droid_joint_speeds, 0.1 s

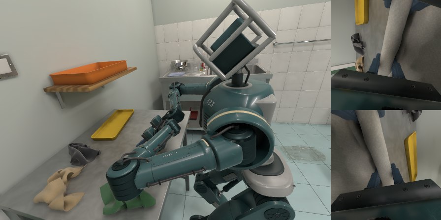R joints 85 25 -100 129 29 -98 15, 444 -49 854, 79 -1 -62, 62 -1 79, 30. L joints 83 30 -98 132 27 -97 11, 441 68 855, 79 -1 -62, -62 1 -79, 30. Torso joints 273. Base. Camera 121 606 1330, 28 -86 -42, -96 -26 -10

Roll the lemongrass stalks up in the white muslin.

[-0.04, -0.09, -0.28, 0.00, -0.59, -0.15, 0.14, 0.74, -0.06, 0.06, -0.25, 0.10, -0.63, 0.02, 0.13, 0.74, 0.001, 0.000, 0.000, 0.00]
